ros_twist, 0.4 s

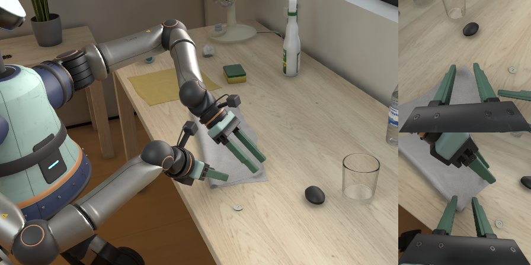R 488 171 40, 21 75 -62, 96 -27 0, 32. L 564 240 47, 72 -1 -70, -1 -100 0, 39. Camera 945 -752 745, -41 76 -50, 90 44 -7

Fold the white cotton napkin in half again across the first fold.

right_twist: {linear: {x: 0.000, y: -0.001, z: 0.000}, angular: {x: 0.00, y: 0.00, z: 0.00}}
right_gripper: {position: 0.032}
left_twist: {linear: {x: 0.002, y: -0.004, z: -0.006}, angular: {x: 0.01, y: 0.01, z: 0.01}}
left_gripper: {position: 0.039}
